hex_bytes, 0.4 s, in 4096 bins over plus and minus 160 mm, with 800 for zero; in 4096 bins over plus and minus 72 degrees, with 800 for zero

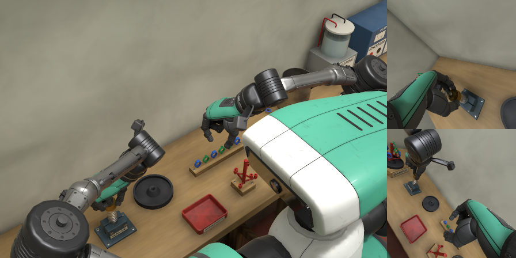R 56 783 762, 0 100 1, -86 -1 51, 17, tips 15 25 124, 15 69 126, 6 44 75, -10 40 66, -21 39 60. L -208 895 663, 0 100 1, 99 0 11, 22, tips 17 -28 124, 23 -67 125, 5 -64 125, -11 -42 56, -22 -42 51. Base. Camera 1020, 0 70 72, 100 1 0

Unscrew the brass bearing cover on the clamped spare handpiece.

800800800800800800D388008008008008008008008008008008008008008008008167FD7EE8038013FDEC07EB8037F680780D7F7800800800800800800800800800800800800
